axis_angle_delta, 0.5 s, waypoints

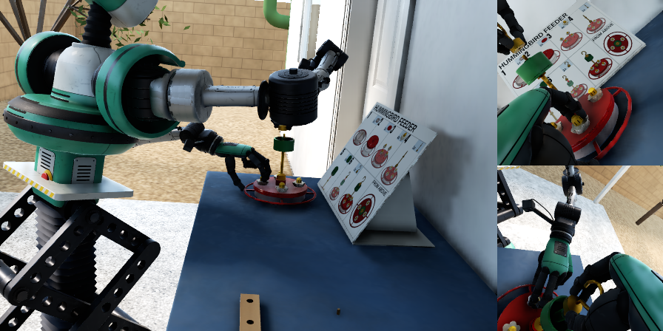R 472 -232 209, -1 4 -100, -15 99 4, 17, tips 16 29 124, 24 61 125, 6 60 125, -10 42 56, -22 42 51. L 429 -178 40, 25 -45 -86, -42 75 -51, 58, tips 15 -11 124, 24 -83 125, 6 -86 125, -10 -43 56, -22 -42 51. Base. Camera -546 -1076 463, 70 66 -27, 70 -71 7

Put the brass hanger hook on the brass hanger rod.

right position: 0.1 -0.1 -0.3; rotation: -0.15 0.98 -0.10 0.3; gripper: 0.2; thumb: 0.1 1.2 -0.3; index: -0.1 -0.7 -0.2; middle: 0.0 -0.6 -0.2; ring: 0.0 0.0 0.0; little: 0.0 0.0 0.0
left position: 0.1 0.0 -0.5; rotation: -0.15 0.81 0.57 0.1; gripper: 4.3; thumb: 0.0 -1.1 0.0; index: -0.1 0.8 -0.1; middle: 0.2 0.9 -0.1; ring: 0.0 0.0 0.0; little: 0.0 0.0 0.0
base: 0.0 0.0 0.0
